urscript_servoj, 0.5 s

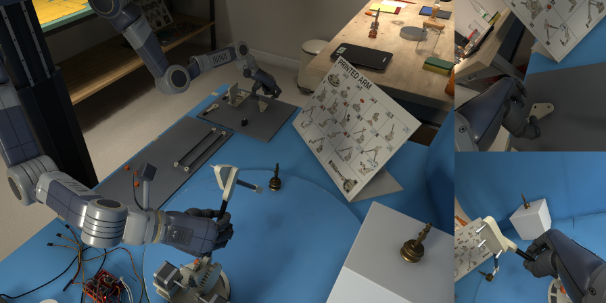R joints 23 41 -13 62 63 -66 9, 660 -168 238, 6 85 -52, 100 -8 -3, 4, tips 15 36 124, 21 55 125, 4 56 125, -13 57 121, -27 52 109. L joints 18 35 59 67 -4 -60 -47, 439 581 39, 0 0 -100, -85 -53 0, 29, tips 16 -17 107, 16 -77 108, 6 -43 74, -10 -40 66, -22 -39 59. Torso joints 623. Base. Camera 901 -576 816, -37 67 -65, 88 48 -1
servoj([0.4018, 0.7211, -0.2182, 1.0760, 1.1030, -1.1560, 0.1509]) # right
rq_move(244) # right
set_thumb([0.015, 0.036, 0.124]) # right
set_index([0.021, 0.055, 0.125]) # right
set_middle([0.004, 0.056, 0.125]) # right
set_ring([-0.013, 0.057, 0.121]) # right
set_little([-0.027, 0.052, 0.109]) # right
servoj([0.3205, 0.6189, 1.0355, 1.1699, -0.0670, -1.0390, -0.8129]) # left
rq_move(179) # left
set_thumb([0.016, -0.017, 0.107]) # left
set_index([0.016, -0.077, 0.108]) # left
set_middle([0.006, -0.043, 0.074]) # left
set_ring([-0.010, -0.040, 0.066]) # left
set_little([-0.022, -0.039, 0.059]) # left
set_torso([0.623])
set_base([0.000, 0.000, 0.0000])

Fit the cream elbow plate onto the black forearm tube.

servoj([0.4022, 0.7204, -0.2186, 1.0786, 1.1013, -1.1567, 0.1558]) # right
rq_move(255) # right
set_thumb([0.016, 0.051, 0.119]) # right
set_index([0.020, 0.047, 0.123]) # right
set_middle([0.004, 0.052, 0.124]) # right
set_ring([-0.012, 0.052, 0.118]) # right
servoj([0.3399, 0.5869, 1.0387, 1.0923, -0.0267, -0.9531, -0.8456]) # left
set_thumb([0.016, -0.016, 0.107]) # left
set_ring([-0.010, -0.040, 0.067]) # left
set_little([-0.021, -0.039, 0.060]) # left
